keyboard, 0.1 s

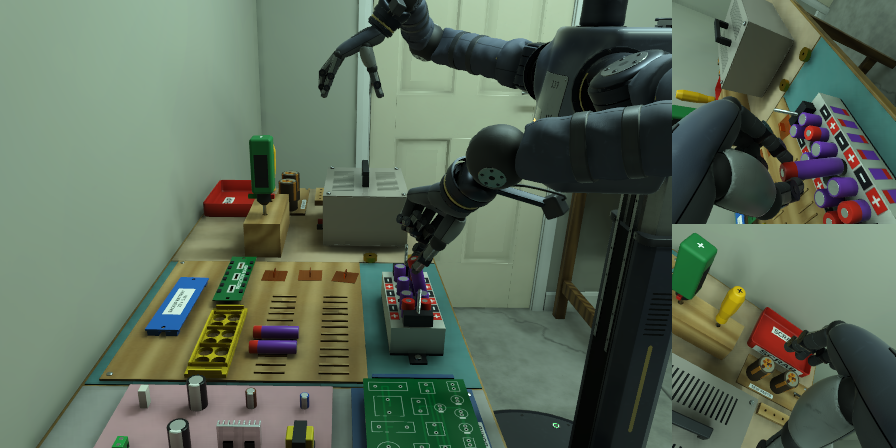R 35 143 1182, 0 100 0, -100 0 6, 96, tips 15 -12 123, 21 106 124, 4 106 125, -13 107 122, -28 104 102. L 120 323 716, -42 91 4, -2 4 -100, 5, tips 15 -33 124, 15 -62 126, 7 -44 68, -10 -41 61, -21 -40 55. Base. Camera 430, 0 35 94, 100 -1 0

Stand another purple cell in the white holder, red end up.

L> a1 f1 x5
